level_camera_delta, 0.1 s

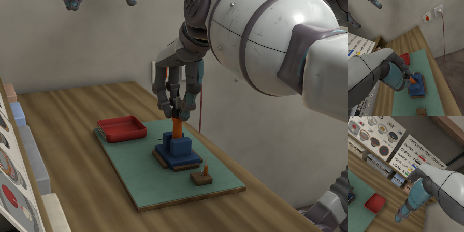R -159 136 1039, 0 100 0, -84 0 -54, 119, tips 21 -14 152, 30 130 154, 6 130 155. L 15 326 856, 1 100 0, 63 0 -78, 13, tips 22 -41 153, 33 -74 154, 9 -74 155. Camera 451, 1 37 93, 100 -2 0

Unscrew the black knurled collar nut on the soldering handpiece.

R500500500 L500499500500460500487t501490497i499504499m500508497
